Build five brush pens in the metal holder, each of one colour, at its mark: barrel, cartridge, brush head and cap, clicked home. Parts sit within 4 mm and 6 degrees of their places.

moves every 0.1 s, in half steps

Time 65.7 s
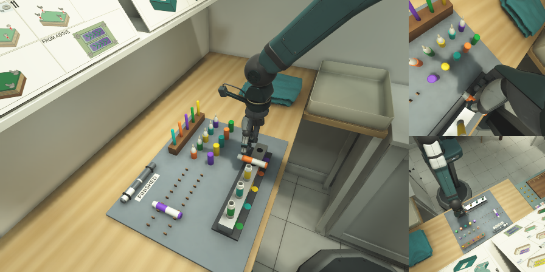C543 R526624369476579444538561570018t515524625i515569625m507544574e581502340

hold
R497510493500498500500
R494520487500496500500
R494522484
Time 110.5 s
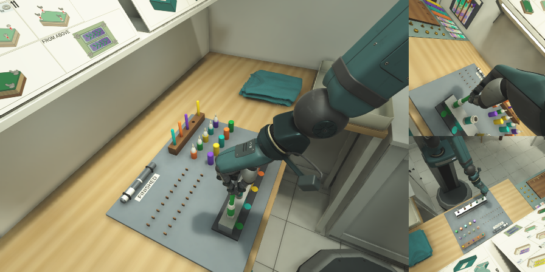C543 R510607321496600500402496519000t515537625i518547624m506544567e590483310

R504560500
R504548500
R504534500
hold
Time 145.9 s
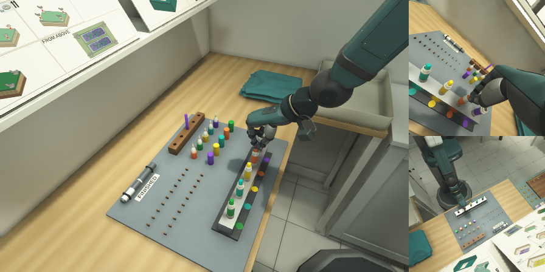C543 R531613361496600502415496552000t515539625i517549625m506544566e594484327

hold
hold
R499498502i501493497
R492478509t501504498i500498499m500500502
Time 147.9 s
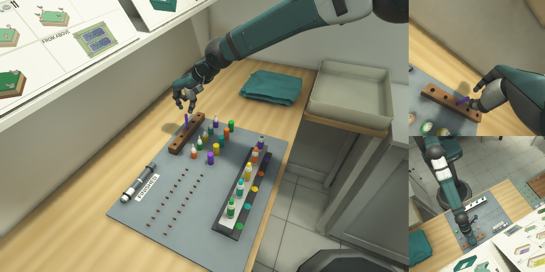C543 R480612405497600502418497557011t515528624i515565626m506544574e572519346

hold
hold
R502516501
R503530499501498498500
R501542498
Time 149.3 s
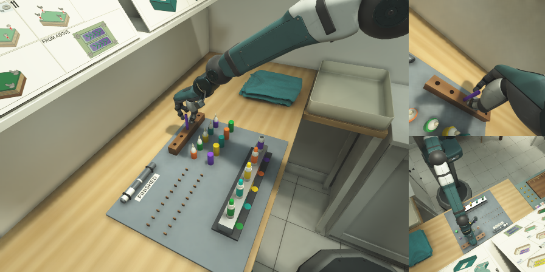C543 R481623405497600502418496557008t515530624i515563626m506544574e570526347

Rt500505500i500494500
Rt500505500i501494500
Rt500504500i501494500
Rt500504500i501494500
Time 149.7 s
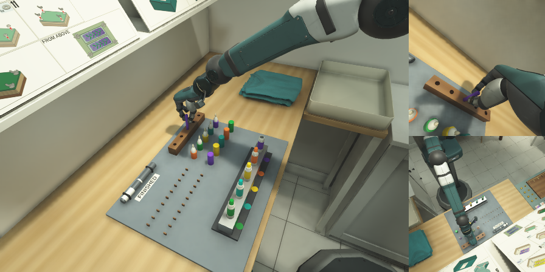C543 R481623405497600502418496557001t515535625i516557626m506544574e570526347

Rt500502499i500496499
Rt501506498i501493497m500500498
Rt501509497i502491496m500500497
Rm500500497
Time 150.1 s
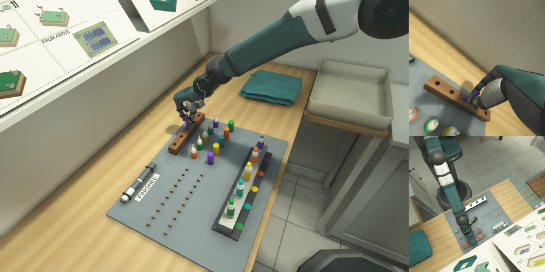C543 R481623405497600502418496557000t515535624i516556626m506544572e570526347

R500486500t501510497i501491497m500500497
R500464500m500500497
R507440497m500500497
R514426493
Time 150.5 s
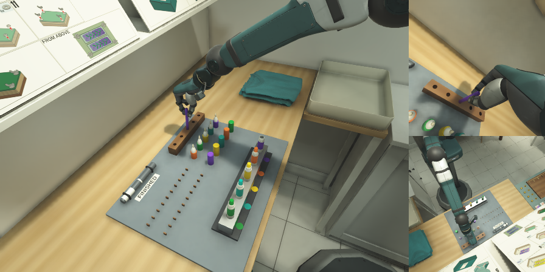C543 R481614404497600502418496557000t515536624i516556626m506544569e571521346

R534426484m500500497
R560442469500502500500
R581458459
R587466456498502499500m500500497
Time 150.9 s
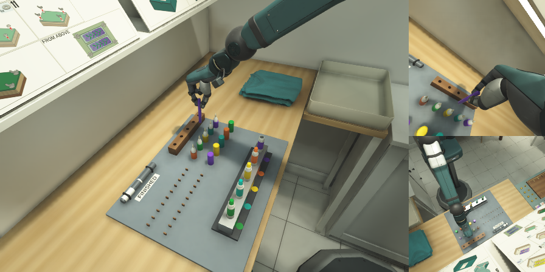C543 R495603398496600503418496558000t515536624i516556626m506544566e580504341

R590468455498502499500
R590470455498504499500
R593470455m500501498
R593470455499504497500
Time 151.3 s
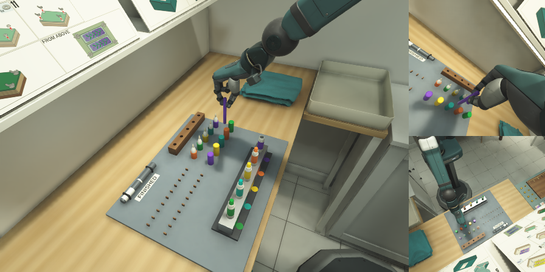C543 R514596388496600503420495560000t515536624i516556626m507545563e592488334

R590470455
R590472455498504499500
R585476457498504499500
R576482463498504499500
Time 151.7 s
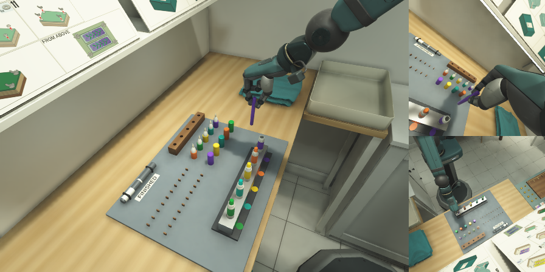C543 R532591379496600503422496562000t515536624i516556626m507545563e606478325

R554496475
R527516487
R509522496
hold
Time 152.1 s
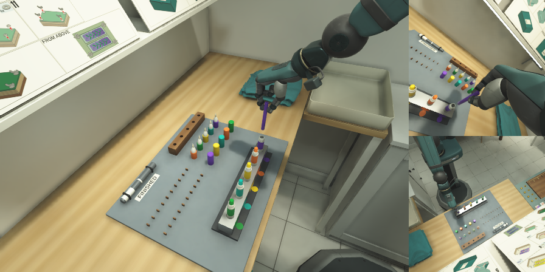C543 R537593376497600502422496563000t515536624i516556626m507545563e609476323

hold
hold
hold
hold
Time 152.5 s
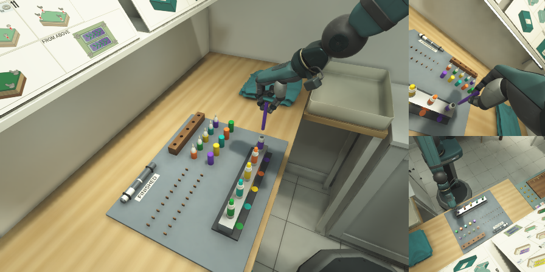C543 R537593376497600502422496563000t515536624i516556626m507545563e609476323

R500512496499502502500
R501524491
R501526491499502502500
R500522496
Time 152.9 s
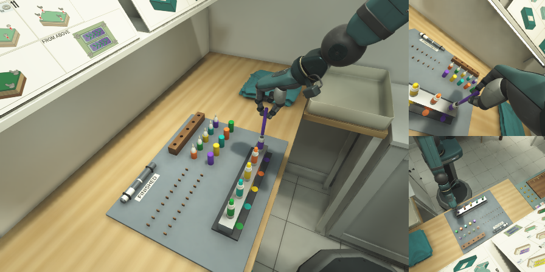C543 R537597375496600501423496564000t515536624i516556626m507545563e607477324

R501516498
R500512500
R500510500
R500510500
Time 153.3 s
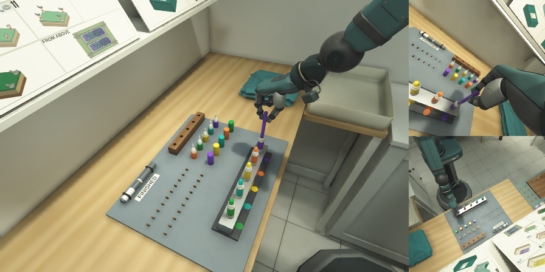C543 R537600375496600501423496564000t515536624i516556626m507545563e606478326

hold
hold
R500504500500500500500
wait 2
Rt501505499i501495499
R500502500t501500500i500499500
R500500500t500498500i500502500
R500498500t500496500i500504500
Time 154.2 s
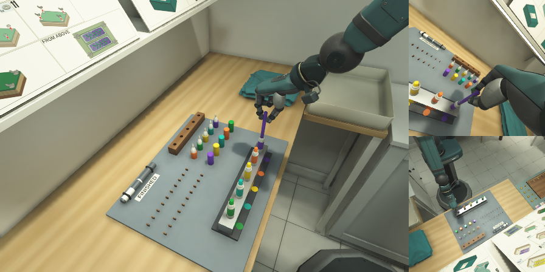C543 R537600375496600502423496564002t515534624i516557626m507545563e605478326

R500488500t500495500i499507499m500500502
R500478500t500495500m500498506
R500468500t500499500i499503500m500499504
R501464498m500499507
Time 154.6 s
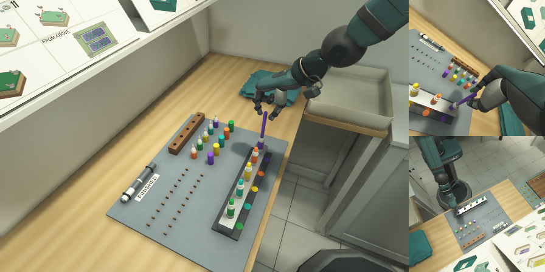C543 R537596375496600501423496564009t515530624i515563625m507544567e608476324

R501470498501498498500
R501480498504496498500m500500505
hold
Rm499500502
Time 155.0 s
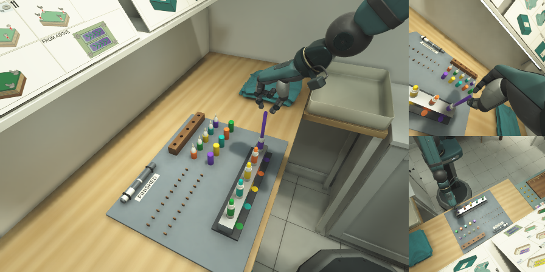C543 R537591375496600503422495562007t515531624i515563626m507544573e611475322

R501500498500500500500
Rm500500501
Rt500505500i501494500m500500501
hold
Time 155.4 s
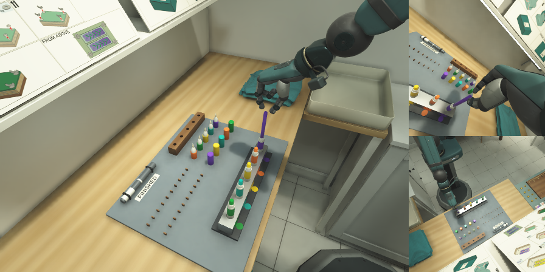C543 R538591374496600503422495562004t515533624i516560626m506543574e611475321

Rt500505500i501493500
Rt500505500i501493500
Rt500505500i501493499
Rt500505500
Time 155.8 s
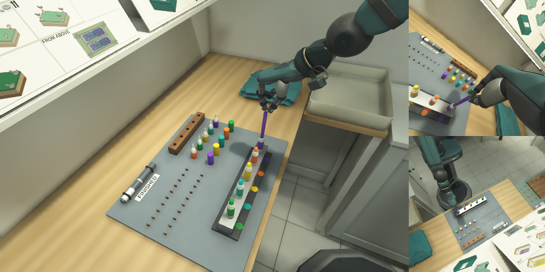C543 R538591374496600503422495562000t515539625i517552626m506543574e611475321

Rt500505500
R502504501t500503499i500497499
R502510501t501504498i501494498m500500497
R500516500
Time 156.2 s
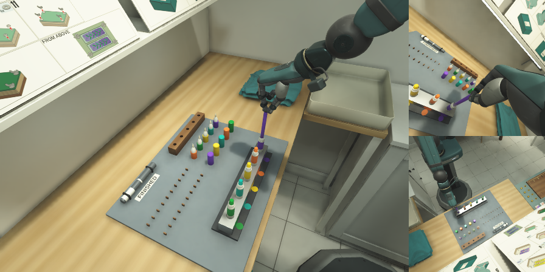C543 R538593375496600503422495562000t515540624i517551625m506544573e610475322

R500518500m500500497
R501526498t500504499m500500497
R504536498t501508498i501494498m500500497
R503546499m500500497
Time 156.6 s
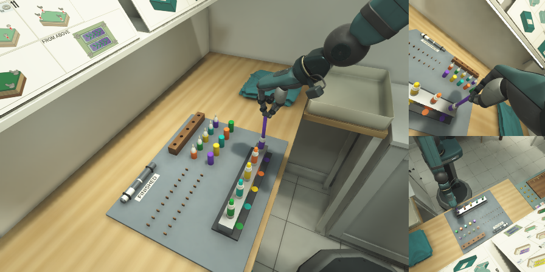C543 R538597374496600503422495562000t515539625i517550625m506544569e608476324

R503554499i501493498m500500497
R501560498t501509497i501492497m500500497
R501562498m500500497
R503562499t501508498i501494498
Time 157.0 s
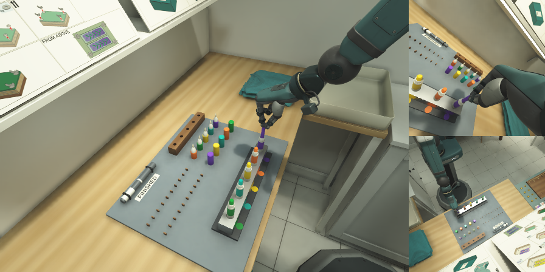C543 R538607374496600503422495562000t515539625i517549625m506544565e602480328

R503558499m500501499
R503548499
R500538500t501509497i501493497
R500524500m500500501
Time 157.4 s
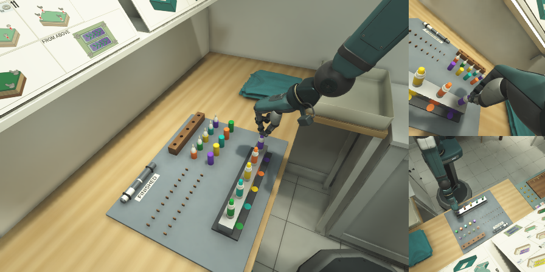C543 R538613374495600503422494562000t515538625i517548625m506545565e597484332

R504520498t501510497
hold
hold
R497496501t501505499i501497499
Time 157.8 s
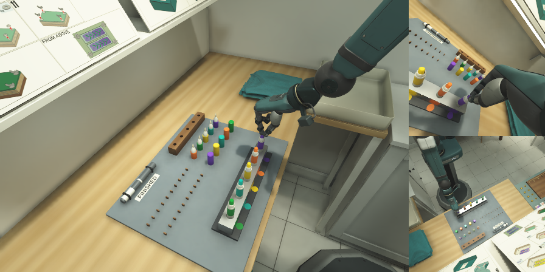C543 R538613374496600503422494562000t515539625i517549625m506544566e597484332

R484474506498498496500t500499500i500499500
R447474516499496497500t500495500i499505500m500500501
R416492524498492499500t500485500i498517500m500499504
R398516530499492497500t500487500m500500506
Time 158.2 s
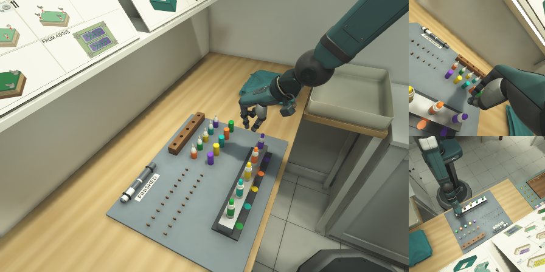C543 R525610378498600502419497559005t515530625i516558626m506544568e595486332

R392526531498492499500t500491499i499514499m500500506
R395528528498494499500m500500502
R396530526498494499500m500500502
R403530526498494499500
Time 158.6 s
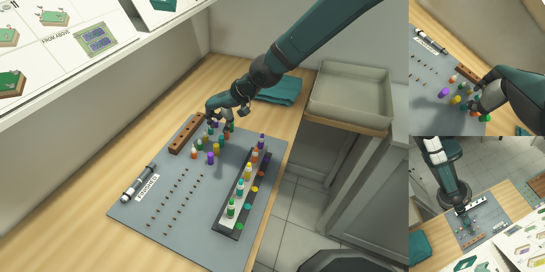C543 R504616384500600500416500555016t515525624i515568625m506544573e582498337

R413526525500494500500i500501500m500500502
R434518517500496500500
R457510511
R481504504
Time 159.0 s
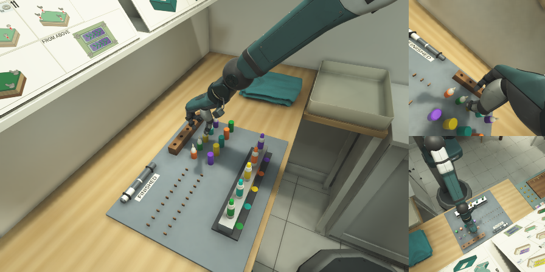C543 R491620387501600500415501553016t515525624i515569625m506544574e575509340

hold
R500500500
hold
R500504500
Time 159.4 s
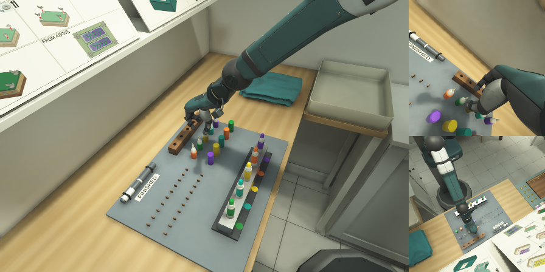C543 R491620387500600500415500553016t515525624i515569625m506544574e574510340

R500518500
R500534500
R500546500
R500548500
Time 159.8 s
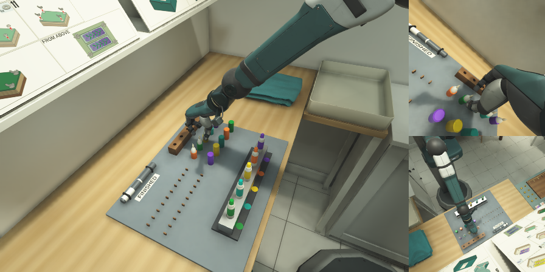C543 R491627387500600500415500553016t515525624i515569625m506544574e572513341

R500542500
R500530500
R500516500
hold
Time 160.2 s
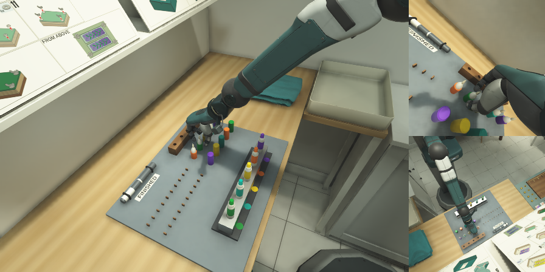C543 R491633387500600500415500553016t515525624i515569625m506544574e570518342

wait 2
Rt500504500i500495500
hold
Ri500495500
Rt500503500i500495500
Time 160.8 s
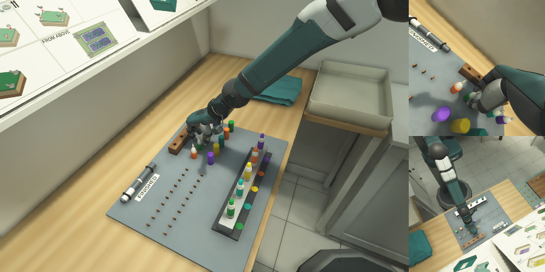C543 R491633387500600500415500553011t515528624i516564625m506544574e571518342

Rt500503500i500495500
Ri500495500
Rt500503500i501495500
Rt500503500i501495500
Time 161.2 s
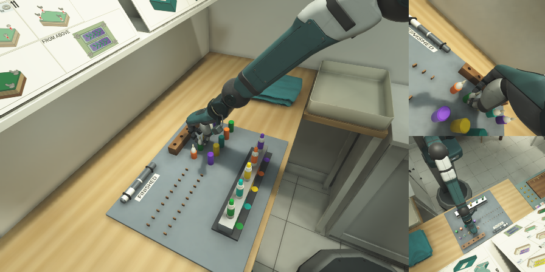C543 R491633387500600500415500553006t515531624i516559626m506544574e571518342

Rt500499500i500498499
Rt500503499i500495498m500500499
Rt501508498i501492497m500500497
Rt501511497i502490497
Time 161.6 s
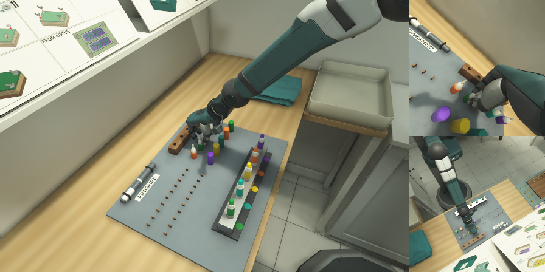C543 R491633387500600500415500553005t515531624i516557625m506544573e571518342

R500488500m500500497
R501464498m500500497
R505442484500498500500i501490497m500500497
R513432461500494500500m500500497
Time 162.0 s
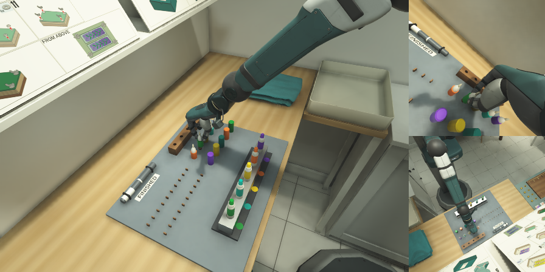C543 R491626386500600500415500553004t515532624i516557626m506544569e572513341

R519440436500492500500m500500497
R523454415500488500500
R525464405500486500500m500500497
R527468401498486499500
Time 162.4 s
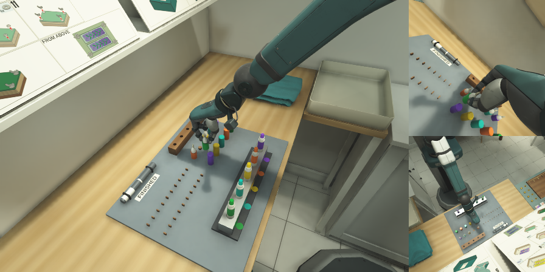C543 R496615370499600501411499546004t515532624i516557626m506544566e578499332

R529468400498486499500
R529468400498486499500m500501498
R527468398498484499500
R527468398498484499500
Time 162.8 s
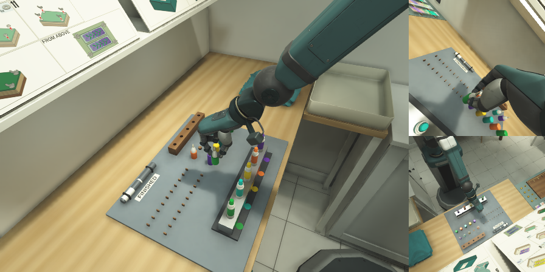C543 R503609350500600500407499536004t515532624i516557626m506545564e584489322

R526470400498482499500
R527468398498482499500
R525472402498482499500
R522480414498484499500
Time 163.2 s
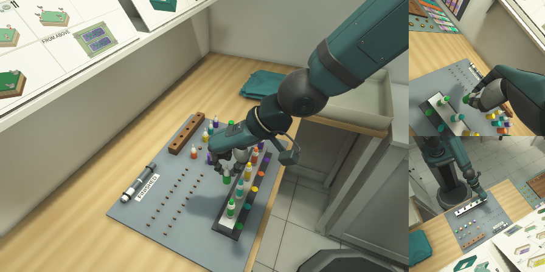C543 R509602330500600500403500524004t515532624i516557626m506545563e592482312

R515496436498488499500
R506514464
R502520485500498500500
R498512496500498500500
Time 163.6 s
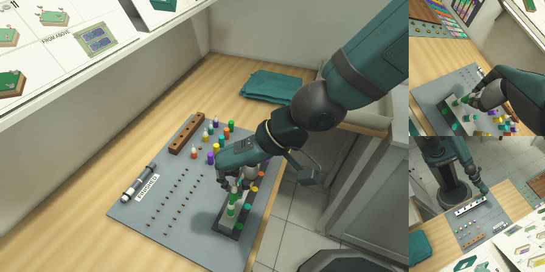C543 R511604321500600500402500519004t515532624i516557626m506545563e592481310

hold
hold
hold
R499510502496504502500t502512497i502488496m500500499
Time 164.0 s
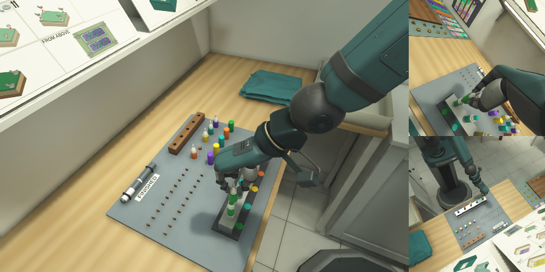C543 R510604321500600500402500518004t515532624i516557626m506545563e592481310

R496518502495508504500i502488495
R496524502
R499522502499502502500
R500518500t502513496
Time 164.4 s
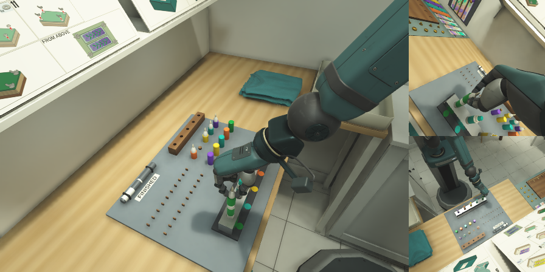C543 R510608321498600498402499522004t515532624i516556625m506545563e589483310

R503516499
R500516500
R502520501
R503522499
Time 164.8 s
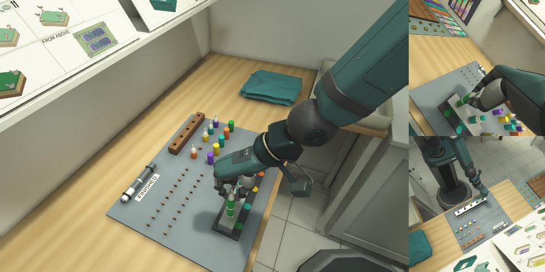C543 R510611321497600498402498522004t515533624i516557625m506545563e587485311

R504526500
hold
R503518499t501511497i502488496
hold
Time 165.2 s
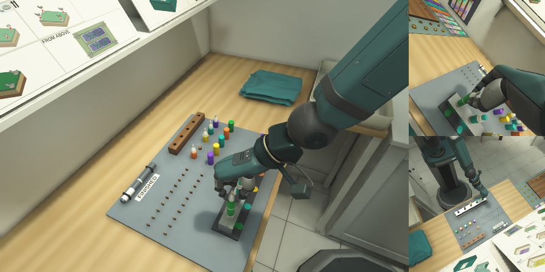C543 R510612321497600498402498522004t515532624i516557625m506545563e586485311

hold
R503512499t501509498i502491497
R502504501t500503499i500497499
R500492500t500499500i500501500
R501478503t500497500i499503500
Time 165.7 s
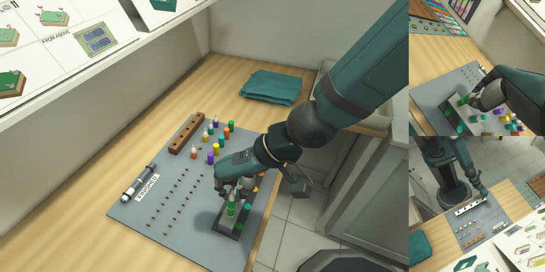C543 R510611321498600498402498522006t515531624i516558625m506545563e587485311

R504454517500504500500t500495500i499505500
R507442538500508500500t500492500i499511500m500498504
R509470568500514500500t500495500i499509500m500499504
R510506592500520500500t500499500i500506500m500500506
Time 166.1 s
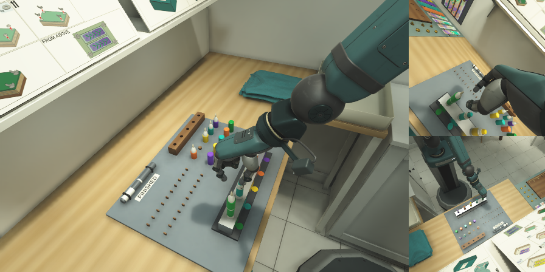C543 R511602328498600498404498527016t515524624i515567625m506544565e593481312

R506526606500522500500m500500504
R501526610501520498500m500498505
R493524612501520498500m500498504
R488524611501518498500m500499504
